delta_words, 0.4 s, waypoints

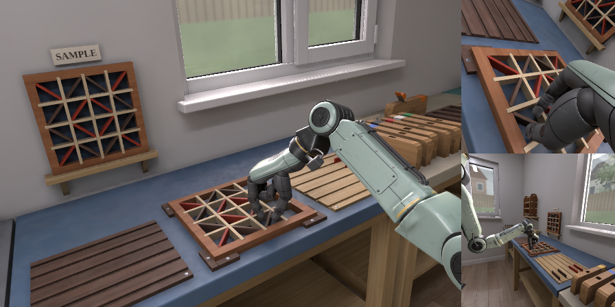R 53 420 667, -5 100 0, -92 -5 39, 4, tips 19 39 148, 21 73 150, 8 53 79, -13 50 72. Base. Camera 449, -3 37 93, 100 9 0

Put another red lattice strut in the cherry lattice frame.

R right 23 up 22 away 28 cw 5 open 1t500500500i500500500m499500508r500499507 B500500500
